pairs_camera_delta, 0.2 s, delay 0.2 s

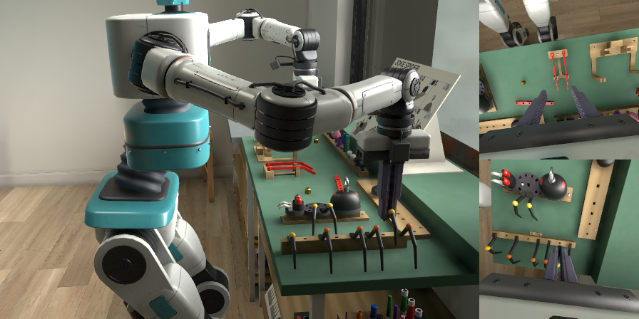R 299 105 969, 2 95 33, 100 -4 6, 7. L 188 -83 1393, 2 95 31, -7 -31 95, 64. Base. Camera 497, -2 -95 -31

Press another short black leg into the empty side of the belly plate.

R: position x=-24 y=-64 z=+14 rotation rx=+0.3 ry=+27.9 rz=+9.3 grip=-7 | L: position x=+0 y=+0 z=+0 | base forward=+0 left=+0 turn_left=+0.0
